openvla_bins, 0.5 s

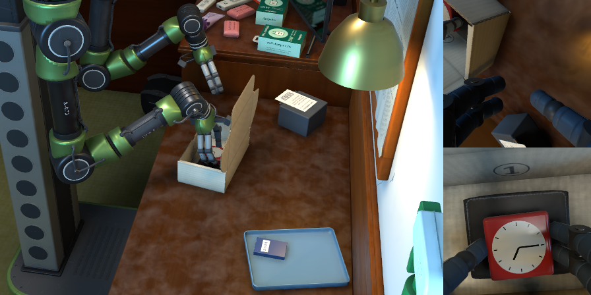R -21 14 1970, 22 82 53, -32 57 -76, 55, tips 0 -34 145, 12 37 147, -12 38 146. L -16 -185 2109, 36 93 7, -3 -6 100, 24, tips 0 21 146, 12 -20 147, -12 -20 146. Base. Camera 1955, 4 -79 -61

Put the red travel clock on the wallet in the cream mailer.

128 127 127 128 128 128 126 128 112 131 128 145 130 128 142 129 128 128 128 128 128 128 50 128 128 128 128 128 128 128 128 128 128 128 128
